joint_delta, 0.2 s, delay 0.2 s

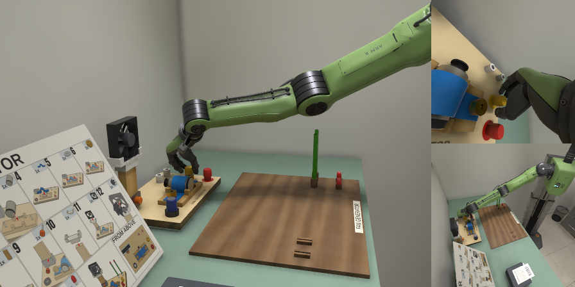R joints 27 52 43 -75 41, 353 -739 53, -46 -10 -88, 21 -98 0, 32, tips 15 23 124, 24 71 125, 7 70 125, -10 40 66. Torso joints 756. Base. Camera 998 148 428, -62 -74 -27, -76 65 -3

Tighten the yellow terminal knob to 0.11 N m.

R470501537506456490t500505500i500496500m500495500r500500500 B500500500
